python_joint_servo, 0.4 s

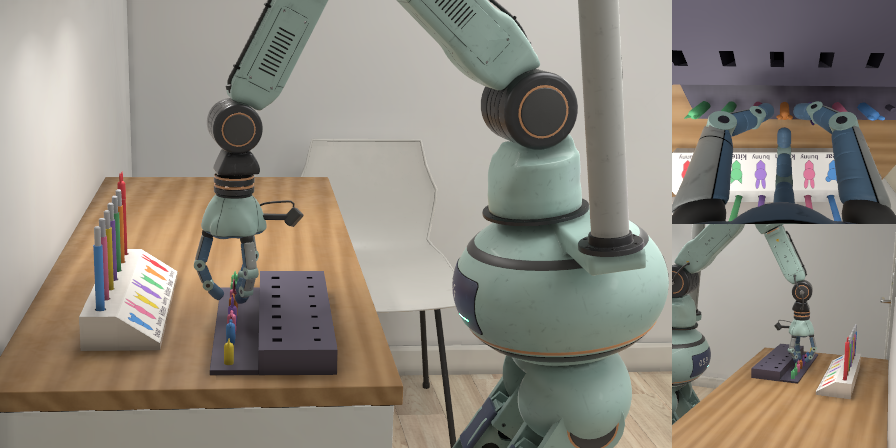R joints -8 31 114 -2 27 -50, 428 65 49, 1 0 -100, 51 86 1, 28, tips 0 -22 147, 19 11 147, -19 11 147. Torso joints 276. Base. Camera 414 1594 558, -9 -96 -26, -100 9 2
arm.servo_j([-0.140, 0.538, 1.990, -0.037, 0.468, -0.865])
arm.gripper.move(0.028)
arm.move_thumb(0.000, -0.022, 0.147)
arm.move_index(0.019, 0.011, 0.147)
arm.move_middle(-0.019, 0.011, 0.147)
torso.move(0.276)
base.move(0.000, 0.000, 0.000)

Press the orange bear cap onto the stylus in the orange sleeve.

arm.servo_j([-0.140, 0.581, 1.984, -0.040, 0.430, -0.862])
arm.gripper.move(0.014)
arm.move_thumb(0.000, -0.014, 0.147)
arm.move_index(0.011, 0.006, 0.147)
arm.move_middle(-0.013, 0.007, 0.147)
